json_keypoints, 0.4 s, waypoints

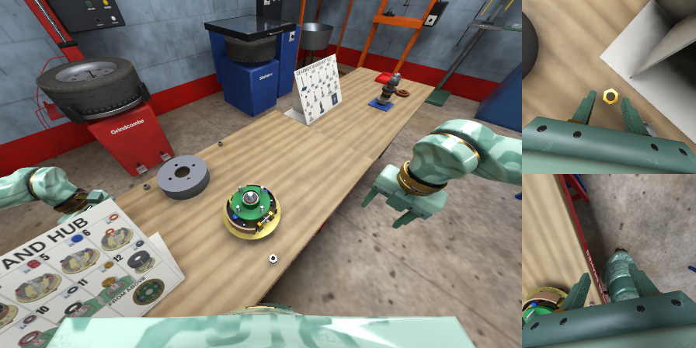R 337 -302 188, -1 0 -100, -72 -69 0, 68. L 354 445 60, -12 -35 -93, -96 30 1, 46. Base. Head 0 50. Camera 131 0 584, 64 0 -77, 0 -100 0
{"right": {"points": [337.3, -301.9, 308.3, 368.4, -271.3, 188.2, 304.8, -331.8, 188.4]}, "left": {"points": [368.3, 486.4, 171.7, 322.5, 454.3, 60.6, 385.3, 434.9, 59.7]}, "base": [0.0, 0.0, 0.000], "head": [-0.002, 0.873]}

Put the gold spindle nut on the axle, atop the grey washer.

{"right": {"points": [337.4, -302.0, 308.3, 368.6, -271.4, 188.2, 304.9, -331.9, 188.4]}, "left": {"points": [356.6, 482.4, 132.0, 314.5, 447.6, 20.2, 378.4, 432.3, 20.2]}, "base": [-0.1, 0.1, 0.000]}
